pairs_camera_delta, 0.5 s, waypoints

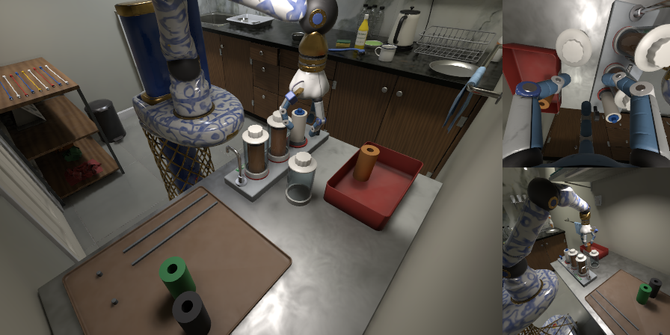R 141 -114 645, 4 73 68, -42 -60 68, 55, tips 0 -35 147, 31 18 147, -30 18 147. Base. Camera 582, -4 -74 -67

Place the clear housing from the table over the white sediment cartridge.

position x=-4 y=+60 z=-9 rotation rx=-0.7 ry=-0.3 rz=-0.4 grip=+1 thumb thumb_x=+0 thumb_y=+0 thumb_z=+0 index index_x=+0 index_y=+0 index_z=+0 middle middle_x=+0 middle_y=+0 middle_z=+0 | base forward=+0 left=+0 turn_left=+0.0
